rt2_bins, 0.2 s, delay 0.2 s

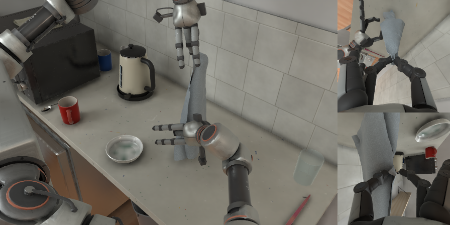R 576 -28 194, 17 85 -50, -98 19 0, 25, tips 0 -22 144, 23 103 129, 0 21 146, -23 103 129. L 629 18 439, 19 -17 -97, 74 67 3, 0, tips 0 8 145, 23 -78 145, 0 -8 147, -23 -77 145. Base. Camera 108 -647 857, 43 66 -61, 84 -54 1

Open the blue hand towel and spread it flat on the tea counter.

0 124 129 131 128 128 128 204 128 128 128 128 128 128 128 128 128 128 128 128 128 128 128 128 128 128 255 128 128 128 128 128 128 128 128 128 128 128 128 128 128 128
